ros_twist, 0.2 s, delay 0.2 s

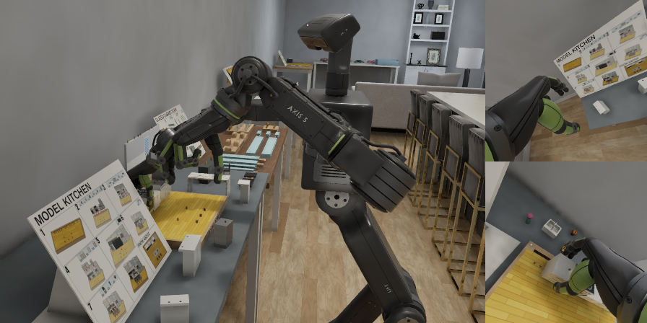R 598 44 69, 1 0 -100, 100 -2 1, 64, tips 15 7 125, 24 86 125, 6 86 125, -10 41 62, -21 39 56. L 300 499 317, -1 0 -100, -98 -17 1, 73, tips 15 -3 125, 24 -91 126, 7 -91 125, -10 -40 66, -21 -39 60. Base. Camera 90 1333 598, 13 -95 -28, -99 -15 4

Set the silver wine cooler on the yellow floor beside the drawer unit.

right_twist: {linear: {x: 0.001, y: 0.000, z: 0.009}, angular: {x: 0.00, y: 0.00, z: 0.00}}
right_gripper: {position: 0.065}
right_thumb: {thumb_x: 0.000, thumb_y: -0.007, thumb_z: 0.000}
right_index: {index_x: 0.000, index_y: 0.005, index_z: 0.000}
right_middle: {middle_x: 0.000, middle_y: 0.005, middle_z: 0.000}
right_ring: {ring_x: 0.000, ring_y: 0.000, ring_z: 0.005}
right_little: {little_x: 0.004, little_y: 0.000, little_z: 0.007}
left_twist: {linear: {x: 0.000, y: 0.000, z: 0.000}, angular: {x: 0.00, y: 0.00, z: 0.00}}
left_gripper: {position: 0.073}
left_thumb: {thumb_x: 0.000, thumb_y: 0.000, thumb_z: 0.000}
left_index: {index_x: 0.000, index_y: 0.000, index_z: 0.000}
left_middle: {middle_x: 0.000, middle_y: 0.000, middle_z: 0.000}
left_ring: {ring_x: 0.000, ring_y: 0.000, ring_z: 0.000}
left_little: {little_x: 0.000, little_y: 0.000, little_z: 0.000}
cmd_vel: {linear: {x: 0.000, y: 0.000}, angular: {z: 0.00}}
